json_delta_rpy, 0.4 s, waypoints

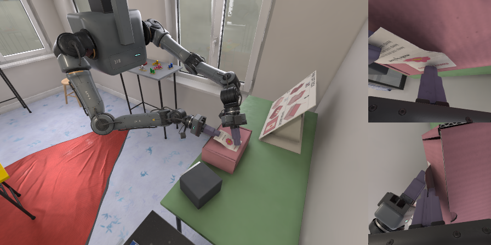R 649 -18 902, 98 13 -17, -17 -1 -99, 0. L 745 -14 899, 49 -46 -74, 68 73 -1, 0. Base. Camera 871 -564 1420, -47 63 -62, 81 59 -2

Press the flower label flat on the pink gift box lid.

{"right": {"position": {"x": -2.5, "y": 0.1, "z": 0.5}, "rotation": {"roll": 0.0, "pitch": -0.1, "yaw": 0.0}, "grip": 0.10}, "left": {"position": {"x": 0.0, "y": 0.0, "z": -2.0}, "rotation": {"roll": 0.0, "pitch": -0.1, "yaw": 0.1}}}
